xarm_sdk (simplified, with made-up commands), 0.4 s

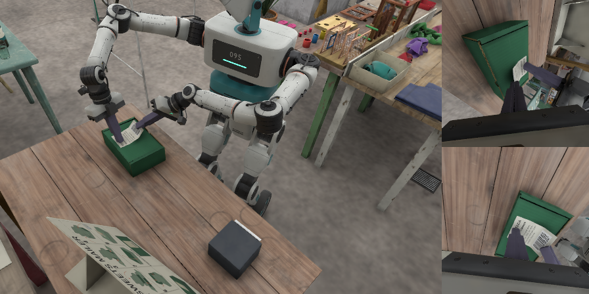R 535 -259 890, 1 25 -97, -100 7 0, 0. L 451 -229 911, 43 -67 -61, 67 -22 71, 0. Base. Camera 1080 461 1722, -62 -33 -71, -52 85 6
right.set_servo_cartesian([535.2, -259.0, 890.2, 179.7, 14.4, -94.0])
right.set_gripper_position(0)
left.set_servo_cartesian([450.9, -228.8, 911.4, 130.7, 20.7, 49.6])
left.set_gripper_position(0)
base.move(0.0, 0.0, 0.0)

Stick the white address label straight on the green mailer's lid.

right.set_servo_cartesian([535.4, -259.8, 882.3, 179.5, 14.4, -94.0])
left.set_servo_cartesian([450.7, -228.8, 911.1, 130.7, 20.7, 49.6])
left.set_gripper_position(93)
base.move(0.2, -0.1, 0.0)
